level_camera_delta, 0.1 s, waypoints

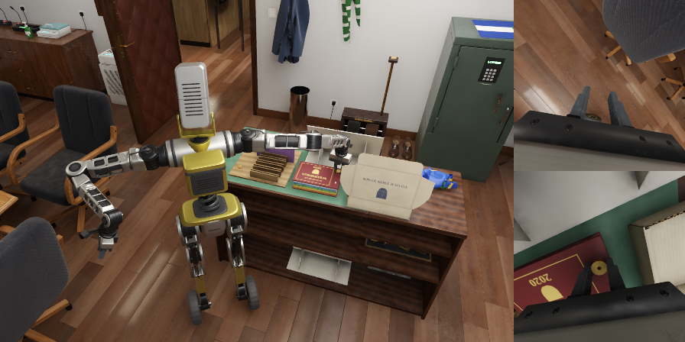R 425 1294 1584, 1 100 1, 87 0 -49, 25. L -680 1199 966, -46 89 -7, -33 -9 94, 33. Base. Camera 2170, -2 63 78, 100 2 0

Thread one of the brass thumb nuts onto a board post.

R500500500500500500510 L500500500501499500500 B499500499
